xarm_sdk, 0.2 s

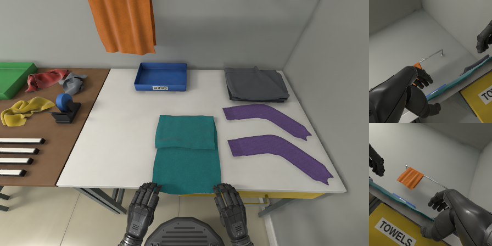R 235 -113 808, 88 28 -38, 36 11 93, 52, tips 15 13 124, 21 80 125, 4 80 125, -12 81 122, -28 82 109. L 238 97 809, 88 -29 -37, -35 12 -93, 52, tips 15 -13 124, 21 -80 125, 4 -80 125, -12 -80 121, -28 -83 109. Base. Head 0 52. Camera 65 1 1439, 61 0 -79, 0 -100 0
right.set_servo_cartesian([235.4, -113.4, 808.1, 112.0, -0.1, 107.4])
right.set_gripper_position(457)
right.move_thumb(14.8, 13.4, 124.3)
right.move_index(21.2, 79.9, 125.2)
right.move_middle(4.0, 80.3, 124.9)
right.move_ring(-12.2, 80.9, 121.7)
right.move_little(-27.8, 82.4, 109.0)
left.set_servo_cartesian([238.0, 97.2, 808.5, -112.0, 0.2, -108.6])
left.set_gripper_position(459)
left.move_thumb(15.2, -13.2, 124.3)
left.move_index(21.0, -79.9, 125.4)
left.move_middle(4.2, -80.3, 125.3)
left.move_ring(-12.2, -80.4, 121.4)
left.move_little(-27.7, -83.0, 109.3)
base.move(0.0, 0.0, 0.0)
head.move(0.0, 52.0)

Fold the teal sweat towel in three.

right.set_servo_cartesian([247.6, -110.1, 807.7, 112.1, -0.1, 107.4])
right.set_gripper_position(454)
right.move_thumb(15.0, 13.7, 124.3)
right.move_index(21.2, 80.0, 125.2)
right.move_ring(-12.2, 81.1, 121.7)
right.move_little(-27.8, 82.2, 108.9)
left.set_servo_cartesian([250.3, 94.5, 808.1, -112.0, 0.2, -108.6])
left.move_thumb(15.2, -13.3, 124.3)
left.move_index(21.0, -80.0, 125.4)
left.move_middle(4.2, -80.8, 125.2)
left.move_ring(-12.2, -80.6, 121.4)
left.move_little(-27.8, -82.5, 109.3)
base.move(-0.2, 0.0, 0.0)
head.move(0.0, 51.9)
